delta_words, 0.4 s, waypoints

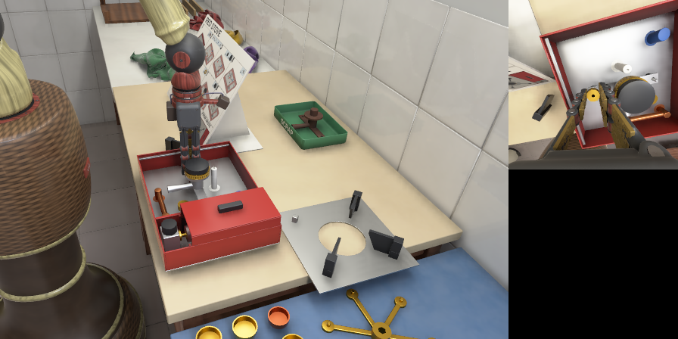R -126 581 823, 0 100 0, 18 0 -98, 24. Base. Camera 632, 3 58 81, 100 -5 0

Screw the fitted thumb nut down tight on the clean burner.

R right 0 tipaway 0 open 15 B500500500
